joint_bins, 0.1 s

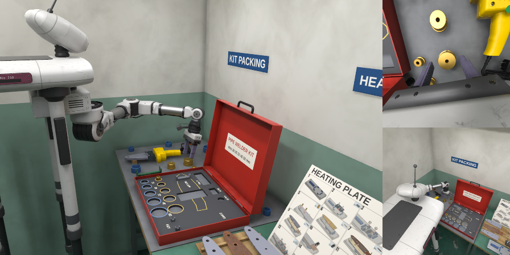R joints -46 92 93 91 78 98 138, 741 11 63, -25 1 -97, 4 100 0, 64. Torso joints 585. Base. Camera -6 -1250 676, 49 82 -30, 86 -51 1

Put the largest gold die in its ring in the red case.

128 127 129 128 129 127 128 148 128 128 128 128
